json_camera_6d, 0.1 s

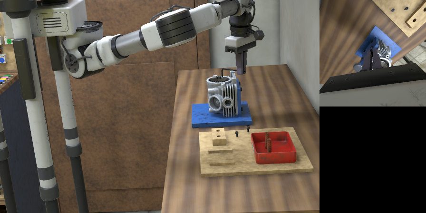R 270 -119 1762, 7 93 35, -68 30 -67, 5. Base. Camera 657, -8 -94 -32
{"arm": {"position": [0.270, -0.119, 1.762], "rotation": [0.732, 0.195, -0.653, -0.678, 0.301, -0.670], "gripper": 0.005}, "base": [0.000, 0.000, 0.000]}

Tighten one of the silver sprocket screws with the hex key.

{"arm": {"position": [0.263, -0.114, 1.755], "rotation": [0.668, 0.217, -0.712, -0.742, 0.273, -0.613], "gripper": 0.000}, "base": [0.000, 0.000, 0.000]}
